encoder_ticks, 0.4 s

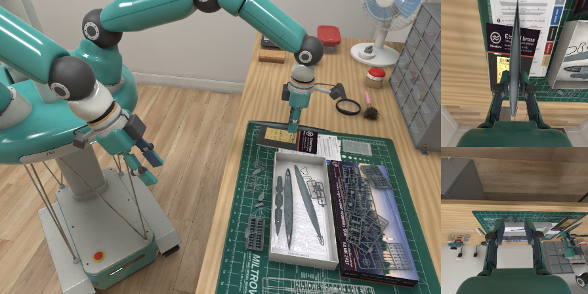R joints -31 46 93 -17 28 -8, 539 108 924, 28 34 -90, -76 64 0, 40. L joints 37 50 56 -18 62 -165, 510 563 816, 0 -1 -100, 71 -70 1, 20. Torso joints 515. Camera 978 -24 1402, -60 41 -69, 57 82 0
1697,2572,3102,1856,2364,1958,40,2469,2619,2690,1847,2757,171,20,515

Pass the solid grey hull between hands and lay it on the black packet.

1697,2572,3102,1856,2365,1959,40,2489,2657,2679,1844,2723,161,10,515
